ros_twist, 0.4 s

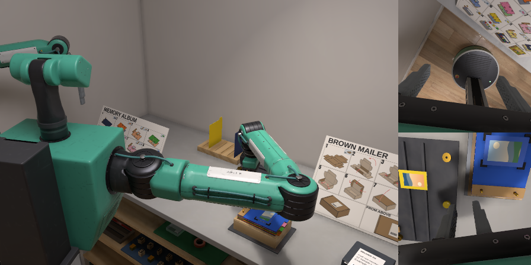R 416 -531 143, 3 -9 -100, -98 18 -5, 26. L 454 211 394, 0 0 -100, 0 -100 0, 110. Base. Camera -703 -574 893, 87 20 -44, 22 -98 0

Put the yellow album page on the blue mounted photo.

right_twist: {linear: {x: 0.202, y: 0.113, z: 0.061}, angular: {x: -0.20, y: -0.10, z: 0.52}}
right_gripper: {position: 0.026}
left_twist: {linear: {x: 0.000, y: 0.000, z: 0.000}, angular: {x: 0.00, y: 0.00, z: 0.00}}
left_gripper: {position: 0.110}
cmd_vel: {linear: {x: 0.000, y: 0.000}, angular: {z: 0.000}}
